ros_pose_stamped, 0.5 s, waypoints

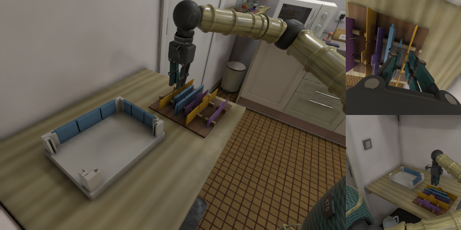R 726 -198 116, 1 0 -100, 100 -6 1, 20. Camera 427 373 471, 36 -69 -63, -84 -53 10
pose: {position: {x: 0.7260, y: -0.1982, z: 0.1161}, orientation: {x: 0.729, y: 0.684, z: 0.005, w: 0.002}}
gripper: {position: 0.0202}

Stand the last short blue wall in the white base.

pose: {position: {x: 0.7093, y: -0.2372, z: 0.1049}, orientation: {x: 0.729, y: 0.684, z: 0.001, w: 0.000}}
